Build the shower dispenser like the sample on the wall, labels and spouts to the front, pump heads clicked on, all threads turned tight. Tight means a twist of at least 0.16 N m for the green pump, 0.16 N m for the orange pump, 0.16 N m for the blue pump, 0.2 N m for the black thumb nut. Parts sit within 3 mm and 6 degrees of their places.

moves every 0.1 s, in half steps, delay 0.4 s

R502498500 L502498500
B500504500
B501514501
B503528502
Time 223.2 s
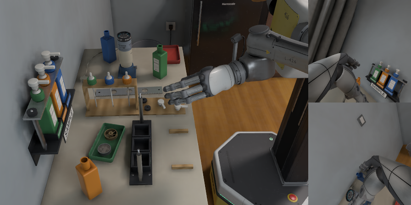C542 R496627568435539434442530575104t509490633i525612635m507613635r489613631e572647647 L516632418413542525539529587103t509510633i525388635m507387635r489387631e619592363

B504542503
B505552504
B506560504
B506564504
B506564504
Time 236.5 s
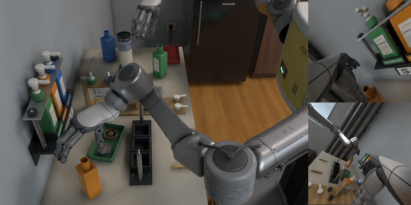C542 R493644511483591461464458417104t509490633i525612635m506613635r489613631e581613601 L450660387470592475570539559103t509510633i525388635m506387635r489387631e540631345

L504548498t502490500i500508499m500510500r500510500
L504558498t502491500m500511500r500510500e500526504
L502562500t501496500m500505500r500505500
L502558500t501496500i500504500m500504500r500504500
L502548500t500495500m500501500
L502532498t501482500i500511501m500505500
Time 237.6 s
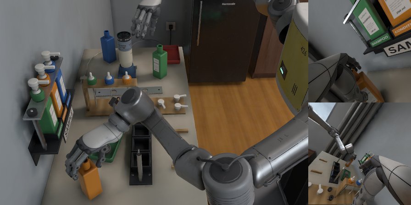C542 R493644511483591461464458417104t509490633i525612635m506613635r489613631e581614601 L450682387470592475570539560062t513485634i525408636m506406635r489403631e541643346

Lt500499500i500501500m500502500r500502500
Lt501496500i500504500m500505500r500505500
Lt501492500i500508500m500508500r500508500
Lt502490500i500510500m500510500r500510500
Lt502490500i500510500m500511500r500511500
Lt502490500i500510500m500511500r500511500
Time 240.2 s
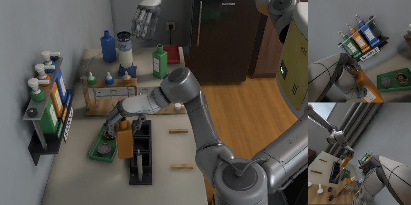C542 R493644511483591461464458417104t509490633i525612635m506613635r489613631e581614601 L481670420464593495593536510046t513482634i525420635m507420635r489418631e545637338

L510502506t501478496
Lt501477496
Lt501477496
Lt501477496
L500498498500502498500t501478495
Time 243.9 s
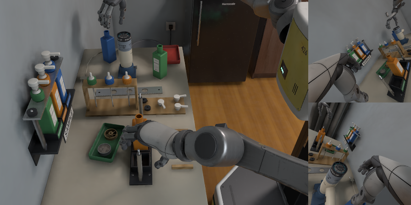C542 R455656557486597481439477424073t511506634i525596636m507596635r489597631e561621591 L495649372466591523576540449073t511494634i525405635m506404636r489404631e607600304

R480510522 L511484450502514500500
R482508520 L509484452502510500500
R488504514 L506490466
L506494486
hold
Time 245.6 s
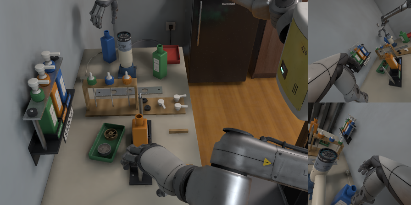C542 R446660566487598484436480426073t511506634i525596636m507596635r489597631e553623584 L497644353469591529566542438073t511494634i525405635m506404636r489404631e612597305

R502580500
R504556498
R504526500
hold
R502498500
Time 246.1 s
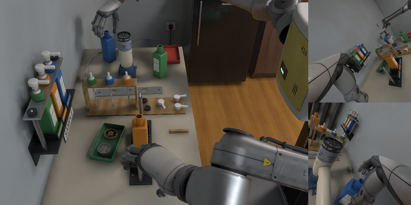C542 R446677566487598485435480427073t511506634i525596636m507596635r489597631e554631585 L497644353469591529566542438073t511494634i525405635m506404636r489404631e612597305

hold
Rt500499500m500498500r500498500
Rt500502500i500496500m500495500r500495500
Rt501506500i500493500m500492500r500492500
Rt501509500i500490500m500490500r500490500
Rt501509500i500490500m500489500r500489500 L502498500
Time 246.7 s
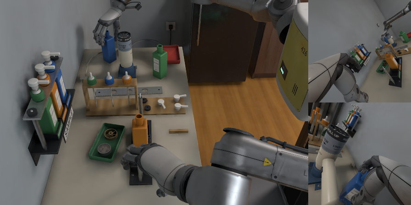C542 R446682566487598485435480427073t511506634i525596636m507595635r489595631e554633584 L497644353469591529566542438073t511494634i525405635m506404636r489404631e612597305

Rt501509500i500489500m500489500r500489500
Rt502509500i500494500m500495500r500495500
Rt501505500i500494500r500495500
Rt500504499i499497499m500498499r500499500
Rt501512497i499492498m500495498r500498499
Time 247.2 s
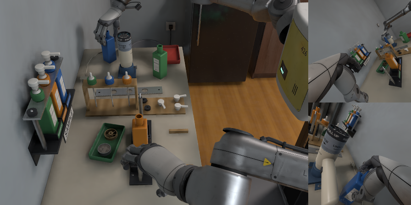C542 R446682566487598485435480427048t513516635i525582636m507580635r489581631e554633584 L497644353469591529566542438073t511494634i525405635m506404636r489404631e612597305

Rt501521495i499489497m500494498r500497499
Rt501522496
R502494498t502523496i499488498m500493499
R502474498t501522496
R502450494t501522496
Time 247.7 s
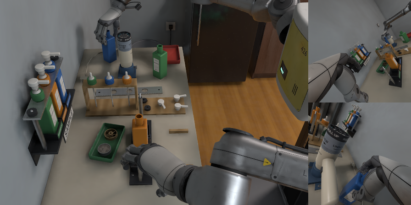C542 R446682566487598485435480427044t513518634i525578635m507578635r489579631e554633584 L497644353469591529566542438073t511494634i525405635m506404636r489404631e612597305

R502424478500502502500t501522495
R503410456500506500500t501523496e504456508
R503408436500512500500t501523496e504450508
R501414424500514500500t501522496e504452502
R503424414500516500500t501523495
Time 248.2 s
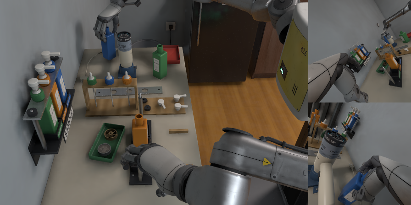C542 R446674564486598485435479427043t513518634i525578636m507578635r489579631e554629585 L497644353469591529566542438073t511494634i525405635m506404636r489404631e612597305

R505432408500518500500t501523495
R509434404500518500500t501522495
R511442402500516500500t501522496
R513448400500516500500t501522496
R515452396498518500500t501522496
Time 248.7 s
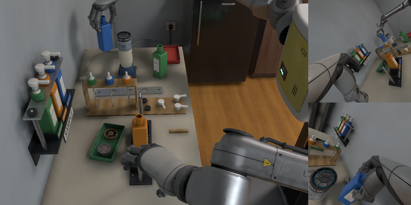C542 R446653545485598487426480436043t513518634i525578636m507578635r489579631e557617587 L497644353469591529566542438073t511494634i525405635m506404636r489404631e612598305

R517456396498518500500t501522496
R519460396500518500500t501522496e466478466
R521466394500518500500t501522495e463478459
R523472392500518500500t501522495e461484455
R527480392498516498500t501522496e457492449
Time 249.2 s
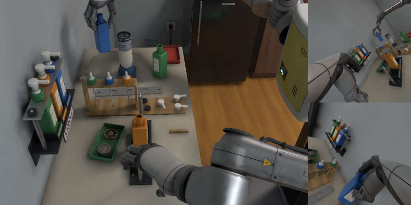C542 R449640518484598490416481449043t513518634i525578636m507578635r489579631e553610583 L497644353469591529566542438073t511494634i525405635m506404636r489404631e612598305

R529484392498516498500t501522496e455492443
R531492394500516500500t501522496e455490437
R535500392500518500500t501522496
R539508397500518500500t501522496
R543518399500518500500t501522496
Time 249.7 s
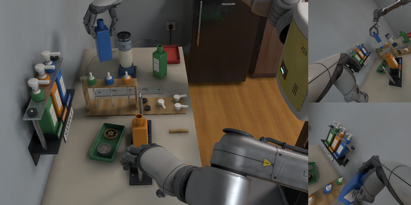C542 R456633488483598493409482464043t513518634i525578636m507578635r489579631e543605571 L497644353469591529566542438073t511494634i525405635m506404636r489404631e612597305

R545532405500516498500t501522496m499493498
R547544411500516498500t501523496
R551554421500518500500t501523496e467518430
R555562429500518500500t501523495
R557572439500516498500t501522495
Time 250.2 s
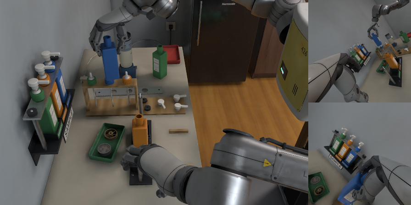C542 R465637463483598496404482477043t513518634i525578636m507578635r489579631e533606554 L497644353469591529566542438073t511494634i525405635m506404636r489404631e612597305

R557580447500516498500t500522495
R557584459500514498500t500522496
R554584469500510500500t500522496e487548458
R544570481500506500500t500522496
R534550488t500523496
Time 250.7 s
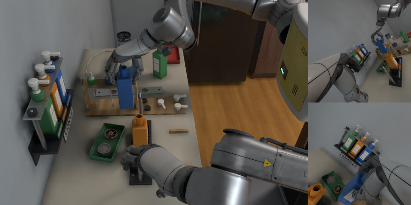C542 R478655445483599498402483492043t513518634i525578636m506578635r489579631e525614537 L497644353469591529566542438073t511494634i525405635m506404636r489404631e612597305

R520524496t500523495
Rt500523495
Rt500522495
Rt500522495m500493498
Rt500522496
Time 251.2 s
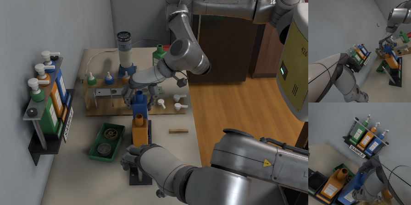C542 R488671440483599499401483498043t513518634i525578636m506578635r489579631e523623531 L497644353469591529566542438073t511494634i525405635m506404636r489404631e612597305

Rt500522496
Rt500522496
R502498504t500523496
Rt500523495
R502498504t500523495
Rt499522495
Rt499522495
R500498502t499522496
R496500502500498502500t499522496
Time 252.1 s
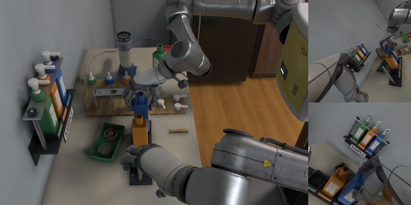C542 R488671440483599499401483498043t513518634i525578636m506578635r489579631e523623531 L497644353469591529566542438073t511494634i525405635m506404636r489404631e612597305

R496512502t499522496
R498532504500498502500t499523495
R502542502t499523495
R502540502t499523496
R502526502t499522496e500514496
Rt499522496
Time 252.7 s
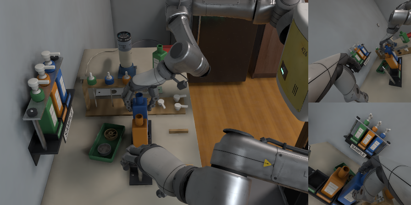C542 R487674440482598499402482496043t513518634i525577636m506578635r489579631e523625532 L497644353469591529566542438073t511494634i525405635m506404636r489404631e612597305

R504500502t499523495
Rt499523495
R502498502t499522495
Rt499511498i500494499m500497499r500499500
Rt500499500i500499500m500499500r500499500
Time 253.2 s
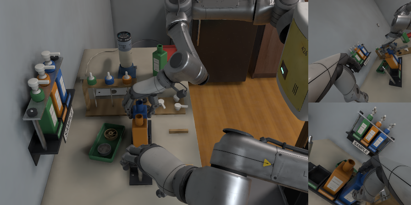C542 R487680440482598499402482496043t513518634i525577636m506578635r489579631e524629531 L497644353469591529566542438073t511494634i525405635m506404636r489404631e612597305

Ri500501500m500501500r500501500
hold
Rt500501500i500502500m500502500r500502500
Rt500499500r500502500
Rt499496500i500505500m500505500r500505500
Rt499494500i500510500m500509500r500509500
Rt499492500i500512500m500512500r500511500
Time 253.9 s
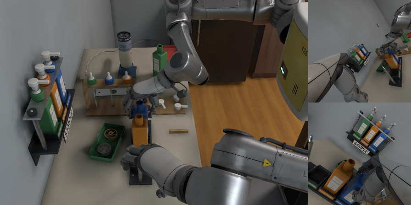C542 R487680440482598499402482496048t513515634i525579636m506579635r489580631e524629531 L497644353469591529566542438073t511494634i525405635m506404636r489404631e612597305

Rt499492500i500511500m500511500r500511500
Rt499496500
Rt500499500
hold
hold
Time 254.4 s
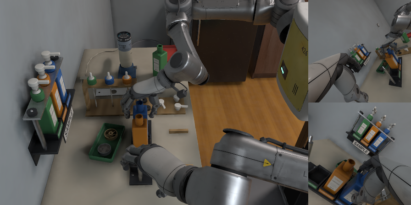C542 R487680440482598499402482496072t511506634i525594636m507594635r489594631e524629531 L497644353469591529566542438073t511494634i525405635m506404636r489404631e612597305

R502484502
R502460502
R502442502
R502436502e500458498 Le494504500
R502448502
R502472502
hold
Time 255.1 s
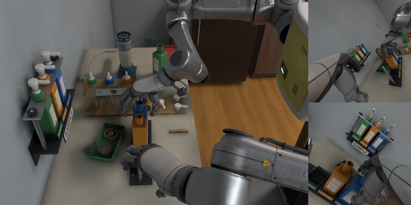C542 R487674440482598499402482496073t511506634i525595636m507595635r489596631e523625532 L497644353469591529566542438073t511494634i525405635m506404636r489404631e612597305

hold
hold
hold
hold
hold
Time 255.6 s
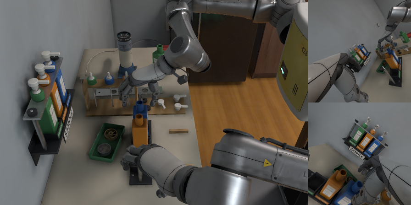C542 R487667440482598499402482496073t511506634i525595636m507595635r489596631e523620532 L497644353469591529566542438073t511494634i525405635m506404636r489404631e612597305

hold
Ri500501500
Rt499496500i500505500m500503500r500493499
Rt498491500i500511500m500509500r499470490
Rt498487500i500513500m500514500r500451465
Rt498489499i500510499m500513500r501459449
Ri500505499m500508500r502481459
Rr501496480
Rr500499493
Rt500499500r500500494
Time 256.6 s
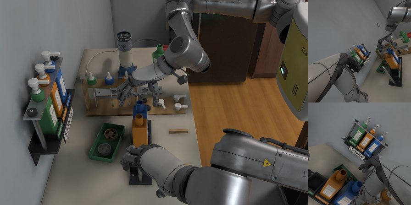C542 R487667440482598499402482496101t509492634i525611635m507609636r488546596e523621532 L497644353469591529566542438073t511494634i525405635m506404636r489404631e612597305

R506498514t501505501i500497501m500497500r500501496
R511496536t501509501i500493501m500494500
R517492566500498498500t502511501i500491501m500491500
R523490594500498496500i500491499m500490500e527492592
R526488610500496494500i500492499m500489500e541484607
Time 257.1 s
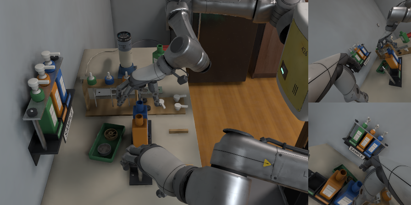C542 R487667442482598499402482496102t509492633i525610636m507610636r489543572e524621533 L497644353469591529566542438073t511494634i525405635m506404636r489404631e612597305

R528488614500496494500i500491499m500489500e548484613 Le492506500
R526490614500494492500t498487498i500491500m500489500e560486613
R524488616502496492500i500490500m500489499e568482611 Le492492500
R524494616502496492500i500490500m500489499e577484607
R522490614502496494500i501489500m500490500e585476601
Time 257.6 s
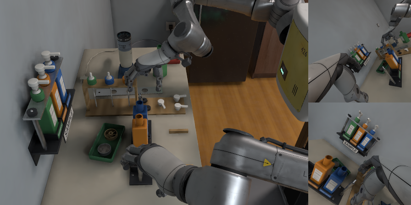C542 R493666464485599499401485494077t511502635i525596635m507595636r489543572e532619556 L497644353469591529566542438073t511494634i525405635m506404636r489404631e612598305

R522496616500494494500i500495500m500496501
R520494616500494494500i500495500m500496500
R520494616502496494500t500507502i500499500m500499500r500500499
R520494616502496494500t500514503i500496500m500496499r500500497
R518496614500496494500t501504500i500499500m500499500r500500499
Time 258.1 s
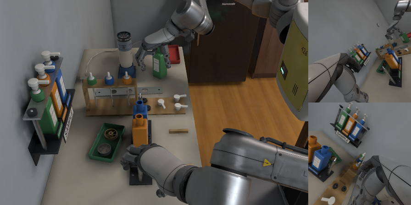C542 R499664496491600499401491488074t509490633i525580635m507580636r489543572e553613584 L497644353469591529566542438073t511494634i525405635m506404636r489404631e612597305

R518496614500496494500t500502499r500500501
R517496600t500502498
R513496578502498496500t501507499
R509498550t502509500
Rt502510500
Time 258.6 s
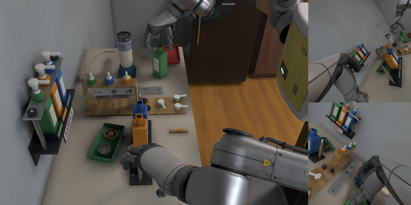C542 R504663526496600499401496484062t510499634i525578635m507577635r489543571e583606601 L497644353469591529566542438073t511494634i525405635m506404636r489404631e612597305

Rt502511500
R502498500t502511500
Rt502511500
Rt501505500
Rt501505500
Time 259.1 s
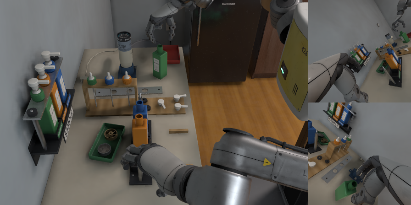C542 R505663534498600500401498483047t513514634i525578635m507577635r489543571e593603604 L497644353469591529566542438073t511494634i525405635m506404636r489404631e612597305

R500510500t500505499i500497499m500497499r500500499
R500530500t501513498i499493499m500494498r500500497e492508502
R500544500498500502500t500500501i500501500m500501500r500500501e490512500
R500544500r500500501
R502534500
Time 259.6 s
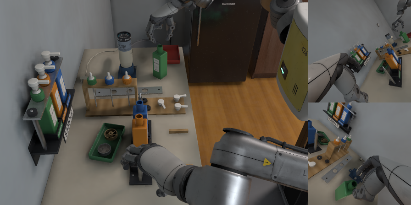C542 R505663534498600500401498483037t514523634i525577635m507577635r489543571e593603604 L497644353469591529566542438073t511494634i525405635m506404636r489404631e612597305

R502516500t500498500
R502502500500500500500
hold
hold
Rt501504500i500498500m500497500
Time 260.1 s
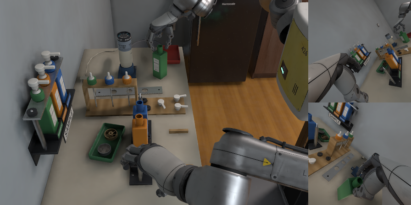C542 R505672534497600499401497483038t514524634i525578635m507577635r489543571e591606604 L497644353469591529566542438073t511494634i525405635m506404636r489404631e612597305

Rt501508500i500494500m500494500
Rt502510500i500491500m500491500
Rt501506500i500490500m500490500
Rt501503500i500496500m500496500
Rt500499500i500496500m500501500
Rt501510497i499497499m500496498r500500499
Rt502520493i499492497m500490496r500500497
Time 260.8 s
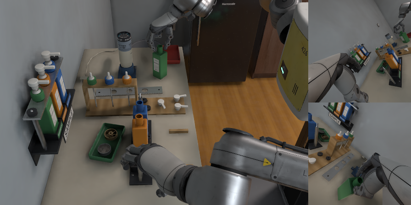C542 R505672534497600499401497483022t516532634i525571635m507570635r489543571e591606604 L497644353469591529566542438073t511494634i525405635m506404636r489404631e612597305

Rt502521493i499492497r500500497
Rt502520493i499491497m500490496r500500497
R502490498t501520493i498490497r500500497
R502474494t501520493r500500497
R502464470500494500500t501520493r500500497
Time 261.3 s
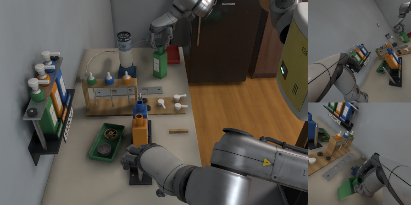C542 R505672534497600499401497483015t516535633i526567635m507567635r489543569e591606604 L497644353469591529566542438073t511494634i525405635m506404636r489404631e612597305

R505464434500482500500t501520493r500501497
R505472404500468500500t501520493r500501497
R506478390500452500500t502523491i498489496m499488495
R506480386500442500500t502526489i498487495m499486494r500501498
R508482386500438500500t503529487i498485494m499485493e423500461
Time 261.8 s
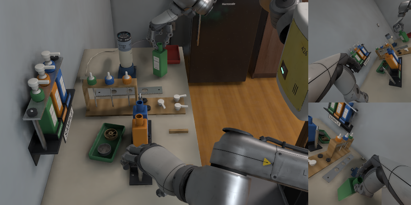C542 R505667530497600499402497481015t516535633i525566635m507567635r489544564e588605603 L497644353469591529566542438073t511494634i525405635m506404636r489404631e612597305

R508484384498438500500t503529488r500501499e421498457
R508486384498438500500t503528488r500502499e417500449
R508486384498438500500t503528488i497486495e415500441
R508488384498438500500t503529488e413500431
R508490384498438500500t503529488e413498421
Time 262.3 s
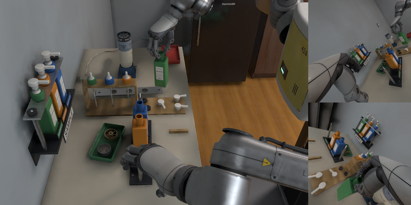C542 R506662498498600499424498435014t516536633i526566635m507567635r489545561e569606594 L497644353469591529566542438073t511494634i525405635m506404636r489404631e612597305

R506492384498438500500t503529488
R506492386498440500500t503529488
R506492386498440500500t503529488
R504492386498438500500t503529488
R500494386498438502500t503528488
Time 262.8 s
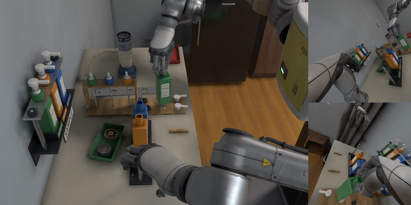C542 R508660471499600498465498406014t516536633i526566635m507567635r489547560e547606575 L497644353469591529566542438073t511494634i525405635m506404636r489404631e612597305

R498498386500438502500t503528488
R496498386500438502500t503528488e448524351
R488498386498438500500t503528488
R478500390498438502500t503528488
R459506405498442502500t503528488
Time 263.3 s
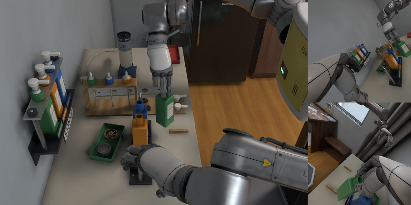C542 R508659441501600498520497402014t516536633i526566635m507567635r489547560e528612545 L497644353469591529566542438073t511494634i525405635m506404636r489404631e612597305

R441506429500452502500t502528488
R429506455500464502500t502528488
R434504483500478502500t502528488
R446502503500490504500t502528488
R470500512500498504500t502528488
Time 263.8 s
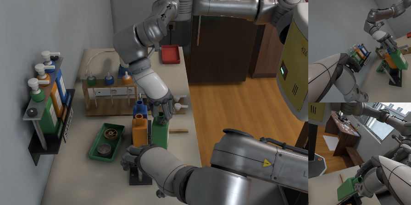C542 R501660413503600498568496426014t516536633i526566635m507567635r489547560e522617502 L497644353469591529566542438073t511494634i525405635m506404636r489404631e612597305

Rt502528489
Rt502528489
R500496506t502528489
R500496504502500502500t502528488
R502498504t502528488
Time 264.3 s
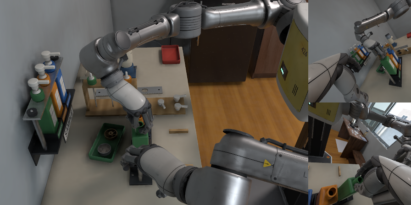C542 R488661409503600498578496437014t516536633i526566635m507567635r489547560e526616484 L497644353469591529566542438073t511494634i525405635m506404636r489404631e612597305

Rt502528488
Rt502528489
Rt502528489
Rt502528488
Rt502528488
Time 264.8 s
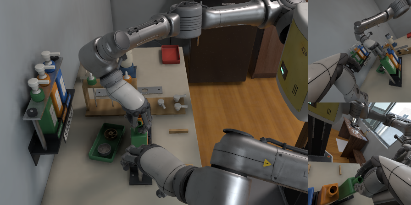C542 R488661409502600499578497437014t516536633i526566635m507567635r489547560e527616483 L497644353469591529566542438073t511494634i525405635m506404636r489404631e612597305

R506496504t502528488
Rt502528489
Rt502528489
Rt502528488
Rt502528488
R504498504498502498500t502528488
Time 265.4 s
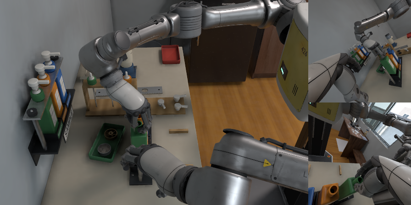C542 R488661409502600499578498437014t516536633i526566635m507567635r489547560e526616484 L497644353469591529566542438073t511494634i525405635m506404636r489404631e612597305

R502500506496508496500t502528488
R502514506496510498500t502528488e494510512
R504534504t502528488e496518506
R504542504t502528488e498522496
R504538502t502528488
R504524502t502528488
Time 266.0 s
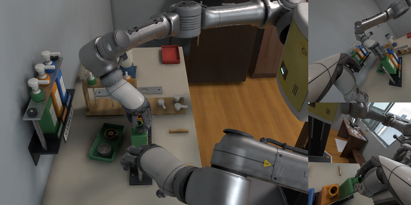C542 R488662410504600497575495434014t516536633i526566635m507567635r489547560e525617486 L497644353469591529566542438073t511494634i525405635m506404636r489404631e612597305

Rt501520493i498489496m499488495
R504500504t501518494i498490497m499489495
Rt501518494
Rt501519493
R502496502t501519493
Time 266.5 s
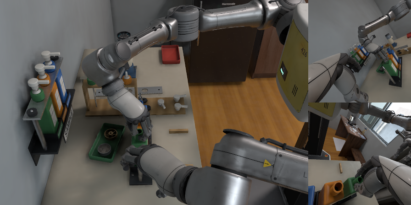C542 R488670410504600497575495434014t516536633i526566635m507567635r489547560e525621488 L497644353469591529566542438073t511494634i525405635m506404636r489404631e612597305

R502494502t501519493
R504494504t501519493
R504496506t501519493
Rt501519493
R502500504t501519493
